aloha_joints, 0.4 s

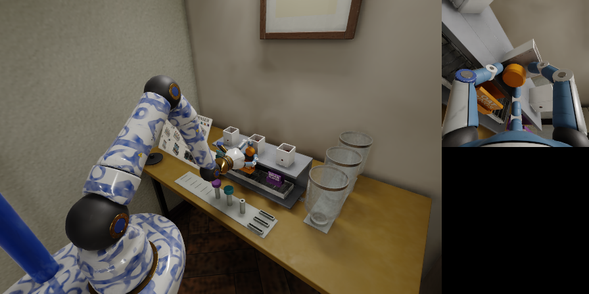R joints -19 55 -14 117 13 -68 69, 683 23 188, 98 -7 -19, 3 -87 49, 48, tips 0 -33 146, 29 16 146, -25 17 145. Torso joints 580. Base. Camera -14 -400 716, 65 55 -52, 60 -79 -8
[-0.324, 0.958, -0.241, 2.048, 0.224, -1.186, 1.206, 0.34, 0.000, -0.033, 0.146, 0.029, 0.016, 0.146, -0.025, 0.017, 0.145, 0.580, 0.000, 0.000, 0.000]

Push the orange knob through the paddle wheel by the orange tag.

[-0.329, 0.945, -0.237, 2.092, 0.226, -1.218, 1.210, 0.38, 0.000, -0.033, 0.146, 0.029, 0.017, 0.146, -0.035, 0.017, 0.147, 0.580, 0.000, 0.000, 0.000]
